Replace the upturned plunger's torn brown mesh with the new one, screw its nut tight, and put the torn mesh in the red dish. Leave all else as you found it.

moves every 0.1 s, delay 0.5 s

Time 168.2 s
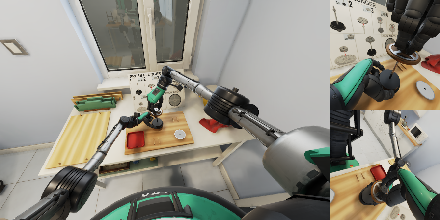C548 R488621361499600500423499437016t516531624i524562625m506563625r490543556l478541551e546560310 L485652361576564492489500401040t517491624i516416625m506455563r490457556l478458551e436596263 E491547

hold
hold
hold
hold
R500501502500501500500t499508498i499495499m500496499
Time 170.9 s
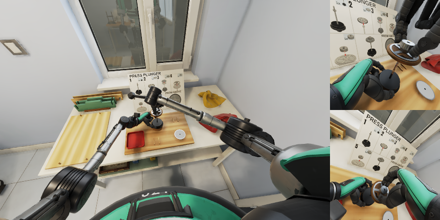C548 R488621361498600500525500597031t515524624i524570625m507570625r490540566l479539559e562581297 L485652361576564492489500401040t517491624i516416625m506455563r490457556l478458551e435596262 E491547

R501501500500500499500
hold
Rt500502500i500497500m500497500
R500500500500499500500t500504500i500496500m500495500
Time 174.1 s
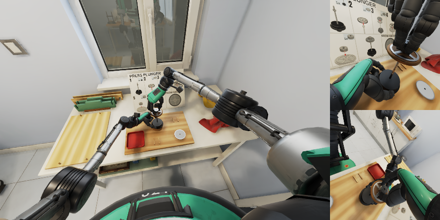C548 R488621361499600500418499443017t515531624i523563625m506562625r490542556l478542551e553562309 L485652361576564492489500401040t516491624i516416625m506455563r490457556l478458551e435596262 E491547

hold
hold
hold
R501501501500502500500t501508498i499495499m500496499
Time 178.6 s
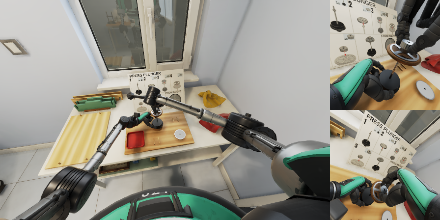C548 R488621360500600500504500600018t516530624i524563626m506563625r490540564l479539557e562578300 L485652361576564492489500401040t516491624i516417625m506455563r490457556l478458551e435596262 E491547

R501501501499453500500
R501501502499453500500r500501498l500501498
R501501502499450500500
R501501502499448500500
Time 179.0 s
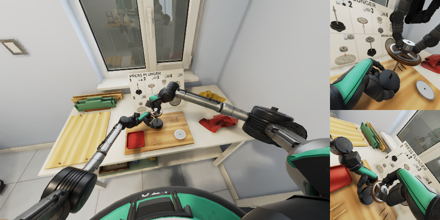C548 R488621360501600501431500573017t515531624i524563626m506563625r490540560l479540555e578571300 L485652361576564492489500401040t516491624i516417625m506455563r490457556l478458551e435596262 E491547

R501501502499450500500r499501499l500501499
R501501502499454500500
R501501501499463500500e446478509
R501501501499480500500i498488496m500493497r500501499
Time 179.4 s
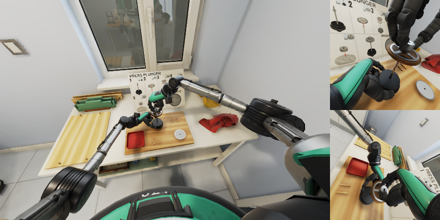C548 R488620361501600501401501513016t515531624i524562626m506563625r490541558l479540552e576566304 L485652361576564492489500401040t516491624i516416625m506455563r490457556l478458551e435596262 E491547

R501500501
R501500501500499499500t500513496i498490497m500494498r500501499
Rt500512496m500495498
Rm500494498
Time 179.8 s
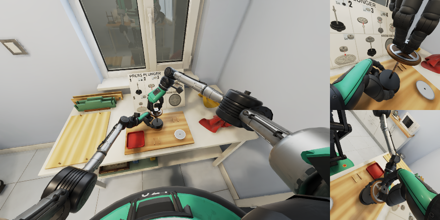C548 R488621361499600501416500446016t515531624i524562625m506563625r490542557l478542551e556562309 L485652361576564492489500401040t516491624i516416625m506455563r490457556l478458551e435596262 E491547

Rt501508498i499494498m500496499
R501501501500501500500t500501500i500499500m500499500
R501501501500503500500t500499500i500501500m500501500
R501501501500505500500t500499500i500501500m500501500
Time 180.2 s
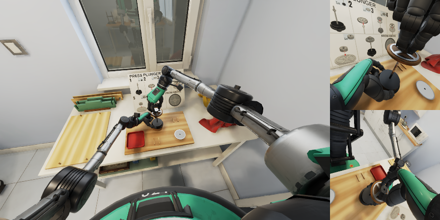C548 R488621361500600500422500437017t515531624i524562625m506563625r490542556l478542551e547558310 L485652361576564492489500401040t516491624i516416625m506455563r490457556l478458551e435596263 E491547

R501501501500513500500t500498500i500502500m500502500
R500501501500530500500t500497500i500502500m500502500
R500501500500544500500t500495500i500507499m500506499r500498502l500499502
R501500499500549501500i499507499r500499504l500499503e556510488
R500500498500550502500i499504500m500503500l501497504
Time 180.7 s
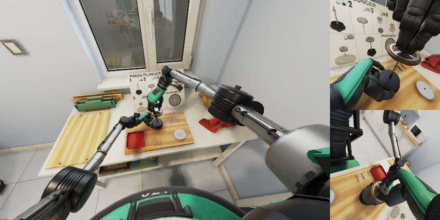C548 R488621361500600500421500438019t515530624i524563626m506564626r490543556l478542551e548559310 L485652361576564492489500401040t516491624i516416625m506455563r490457556l478458551e436596263 E491547

R499500498500548502500r500499506l501499505
R498500499500546501500i500499500r500499505e523504490
R499500500500545501500r500499505l500500503
R499500500500546501500i500499500r500500502
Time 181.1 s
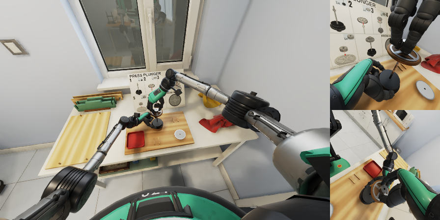C548 R489621361501600501404501473026t514526624i524567626m506568625r490542556l478541551e564563308 L485652361576564492489500401040t516491624i516417625m506455563r490457556l478458551e436596262 E491547

R499499501500547500500r500500502l500500502
R498499501500551500500
R498500501500555500500
R499500501500558500500e460514503
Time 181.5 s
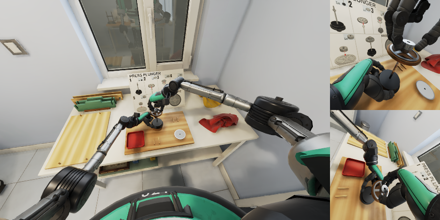C548 R489621361501600500409501541032t514524624i523571625m506571625r490540563l479539557e579564304 L485652361576564492489500401040t516491624i516416625m506455563r490457556l478458551e435596262 E491547

R499500502500558499500
R499500502500558499500
R499501501500557499500e440503500
R499501500499541498500
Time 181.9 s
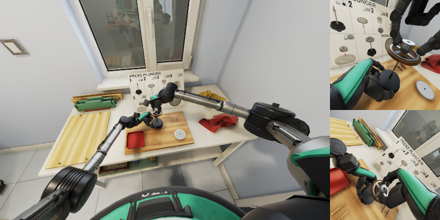C548 R488621360500600499456500590031t514524624i523570625m506571625r490540566l478539559e577569302 L485652361576564492489500401040t516491624i516416625m506455563r490457556l478458551e435596262 E491547

R499500499499519498500
hold
hold
hold
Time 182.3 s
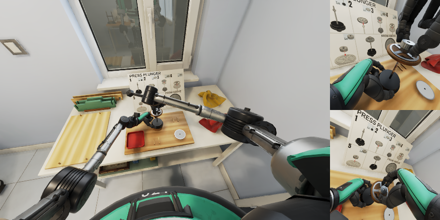C548 R488620361498600500537501593031t514524624i523570625m506571625r490540566l478539560e558575302 L485652361576564492489500401040t516491624i516416625m506455563r490457556l478458551e435596262 E491547

hold
R500501501500499500500t501503500i500496500m500496500
R501500501500498500500t501504500i500495500m500495500
R501500500500498500500i500495500m500495500
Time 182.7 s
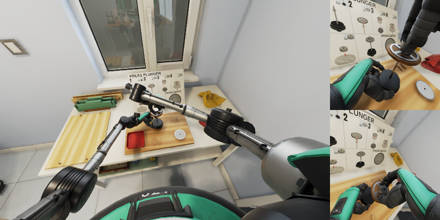C548 R488621360499600500568500573031t514524624i523570625m506571625r490540566l478539560e547574302 L485652361576564492489500401040t516491624i516416625m506455563r490457556l478458551e436596262 E491547

R500500500500498500500t500503500i500495500m500495500
R500501501500497500500t500503500i500495500m500495500
Rt500503500i500499500m500495500
R500501500499498500500t500501499i500498499m500499499
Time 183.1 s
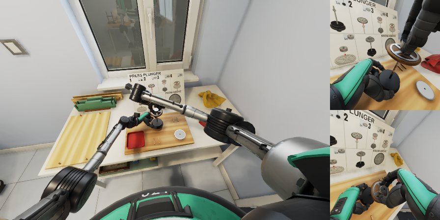C548 R488621360500600500567500574028t515525624i523568626m506569625r490540566l478539560e547574302 L485652361576564492489500401040t516491624i516416625m506455563r490457556l478458551e435596262 E491547

R500501500499494500500t500506498i500496498m500498498r500500499l501500499
R500501501500475500500t501508498i499494498m500497498r500500497l501500497
R500500500500455500500e546497502
R501500499500445500500r500500497l501500497
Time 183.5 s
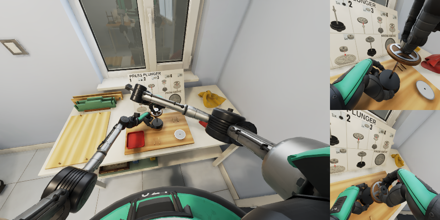C548 R488621360500600501565500576020t515528624i524564626m506563626r490540566l478539560e548575302 L485652361576564492489500401040t516491624i516416625m506455563r490457556l478458551e435596262 E491547

R501500500500442500500t499508498i499494499m500496499r500500497l500500498
R501501500499442500500t499508498i499493498m500495498l500500498e546486497
R501501499499443501500t499509498i499492498m500494498r500500497l500500498
R501501499499447501500l500501498e527480502
